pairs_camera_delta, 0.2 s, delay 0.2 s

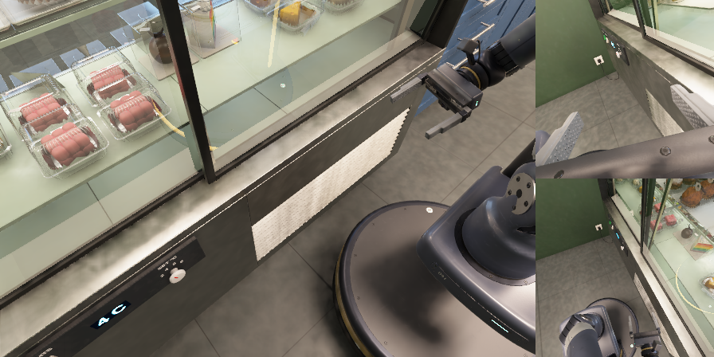R 316 -140 703, -85 53 9, -41 -75 52, 110. Camera 1235, -3 -57 -82

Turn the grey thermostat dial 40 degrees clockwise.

position x=-67 y=+40 z=-5 rotation rx=+5.3 ry=+15.0 rz=-4.6
